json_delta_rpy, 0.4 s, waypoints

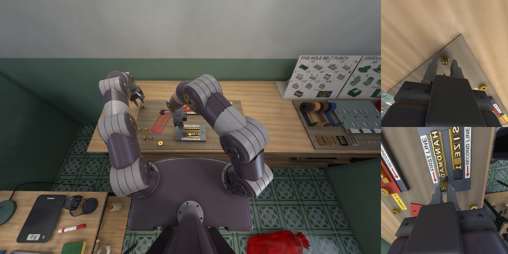R 393 62 85, 0 -7 -100, -100 -1 0, 15. L 588 369 70, 5 4 -100, 66 -75 0, 34. Base. Head 0 62. Camera 8 3 794, 47 0 -88, 0 -100 0

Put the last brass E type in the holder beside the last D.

{"right": {"position": {"x": -0.4, "y": 0.6, "z": -3.1}, "rotation": {"roll": 0.1, "pitch": 0.1, "yaw": -0.1}, "grip": 0.10}, "left": {"position": {"x": 1.0, "y": 0.7, "z": -2.4}, "rotation": {"roll": 0.3, "pitch": -0.3, "yaw": 0.0}}, "base": {"forward": 0.3, "left": 0.2, "turn_left": 0.0}, "head": {"pan": 0.0, "tilt": -0.1}}
